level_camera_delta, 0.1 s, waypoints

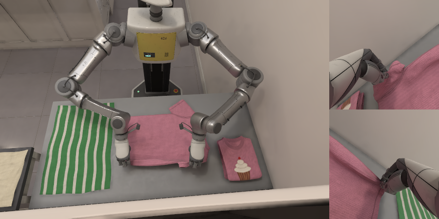R -169 990 184, 2 97 -25, 7 -25 -97, 0, tips 19 50 131, 22 62 136, 5 59 135, -11 55 131. L 164 943 173, -1 98 -22, 5 22 97, 0, tips 19 -50 132, 20 -62 136, 6 -57 135, -11 -54 131. Base. Camera 1844, 3 89 45, 100 -3 0

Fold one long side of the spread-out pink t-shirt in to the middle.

R500498504497500500500t503525486i499478491m500492496r500500500 L499495511502501500500t503473486i501523490m501508496r500499500 B500500500
